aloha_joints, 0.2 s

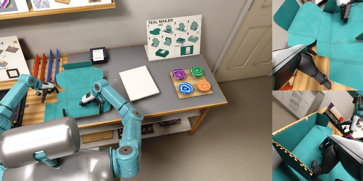R joints 65 15 -51 68 74 -75 -51, 566 -45 800, 1 -3 -100, 7 100 -2, 30, tips 16 16 107, 16 79 107, 6 44 74. L joints 87 25 -75 51 83 -69 -21, 654 208 842, -19 18 -97, -69 67 26, 72, tips 15 12 123, 16 -105 123, 6 -43 74. Torso joints 234. Base. Camera -115 -246 1887, 57 -9 -82, -16 -99 0
[1.516, 0.441, -1.302, 0.892, 1.440, -1.201, -0.373, 0.75, 0.015, 0.012, 0.123, 0.016, -0.105, 0.123, 0.006, -0.043, 0.074, 1.140, 0.259, -0.888, 1.184, 1.290, -1.314, -0.882, 0.32, 0.016, 0.016, 0.107, 0.016, 0.079, 0.107, 0.006, 0.044, 0.074, 0.234, 0.000, 0.000, 0.000]

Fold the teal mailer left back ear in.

[1.540, 0.466, -1.347, 1.012, 1.437, -1.198, -0.264, 0.74, 0.015, 0.012, 0.123, 0.015, -0.105, 0.123, 0.006, -0.043, 0.074, 1.141, 0.243, -0.906, 1.155, 1.269, -1.310, -0.879, 0.39, 0.016, 0.015, 0.107, 0.013, 0.093, 0.112, 0.006, 0.043, 0.074, 0.233, 0.000, 0.000, 0.000]
